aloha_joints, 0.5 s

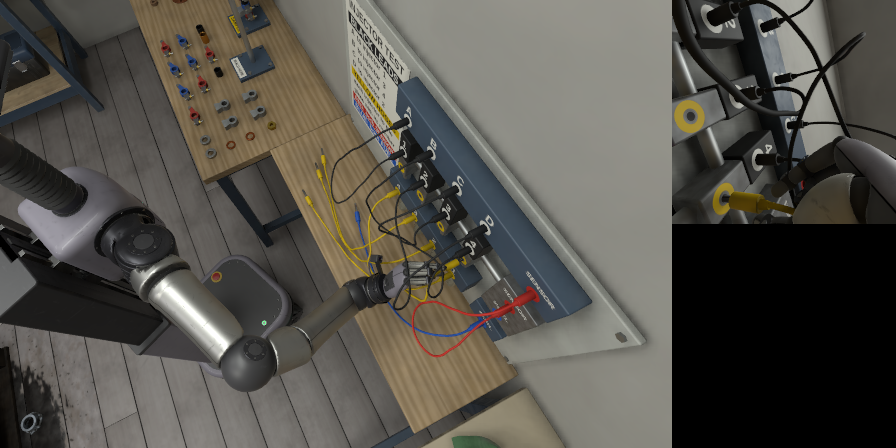R joints 68 96 73 95 -59 87 -37, 424 -586 1062, 69 -73 4, 1 7 100, 9, tips 12 24 105, 13 55 105, 6 36 62, -8 34 55. Torso joints 776. Base. Camera 174 -617 1819, 24 31 -92, 66 -75 -8
[1.192, 1.677, 1.278, 1.660, -1.037, 1.525, -0.644, 0.12, 0.012, 0.024, 0.105, 0.013, 0.055, 0.105, 0.006, 0.036, 0.062, -0.008, 0.034, 0.055, 0.776, 0.000, 0.000, 0.000]

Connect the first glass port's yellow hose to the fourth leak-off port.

[1.188, 1.697, 1.276, 1.661, -1.070, 1.499, -0.602, 0.11, 0.012, 0.024, 0.105, 0.012, 0.055, 0.105, 0.006, 0.036, 0.062, -0.009, 0.034, 0.055, 0.776, 0.000, 0.000, 0.000]
